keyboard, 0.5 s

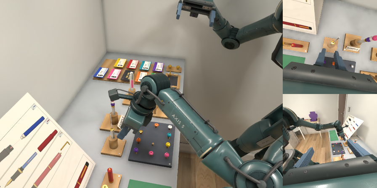R 196 261 791, -22 27 -94, -97 -15 19, 110. L -52 508 473, -43 90 9, 21 1 98, 28. Camera 593, 1 61 79, 100 -1 0

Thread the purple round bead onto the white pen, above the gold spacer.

L> d37 f38 s16 i1 j1
